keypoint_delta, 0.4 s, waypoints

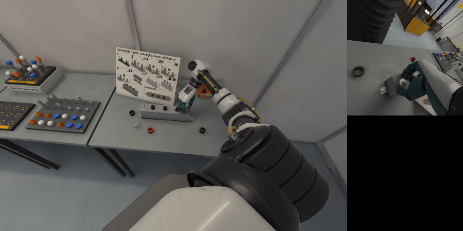R 71 623 521, 0 100 1, -78 0 -63, 28, tips 16 25 124, 24 69 126, 7 69 125, -10 40 66, -21 39 60. Base. Head -41 53. Camera 1539, 0 80 60, 100 0 0

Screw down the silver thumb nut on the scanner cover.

R500503500498501509504501489t500501500i500501500m500501500r500500500l500501499 B500500500
